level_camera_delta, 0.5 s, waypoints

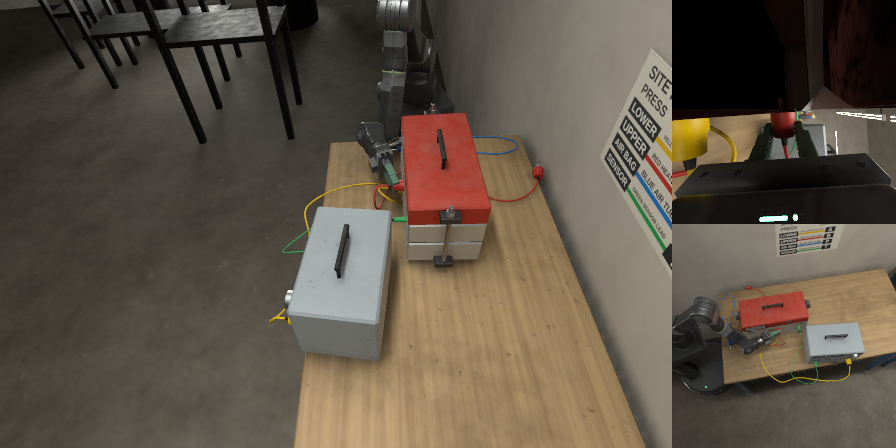R 93 824 903, 28 19 -94, 0 -98 -19, 29. Base. Camera 1800, -8 73 68, 99 10 0

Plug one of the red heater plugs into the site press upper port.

R499500499500500500514 B500500499
